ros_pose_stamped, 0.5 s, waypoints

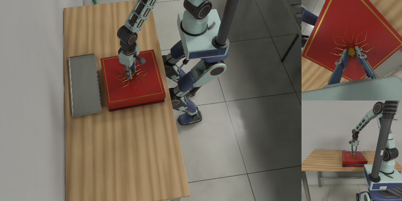R 401 228 104, 0 0 -100, 56 83 1, 28. Base. Camera 420 1099 1378, -6 -48 -88, -99 15 -1
pose: {position: {x: 0.4008, y: 0.2278, z: 0.1039}, orientation: {x: 0.291, y: 0.957, z: 0.003, w: 0.001}}
gripper: {position: 0.0281}
base: {forward: 0.0000, left: 0.0000, turn_left: 0.000}

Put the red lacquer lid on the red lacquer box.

pose: {position: {x: 0.4009, y: 0.2277, z: 0.0924}, orientation: {x: 0.291, y: 0.957, z: 0.003, w: 0.001}}
gripper: {position: 0.0002}
base: {forward: -0.0001, left: 0.0001, turn_left: 0.000}
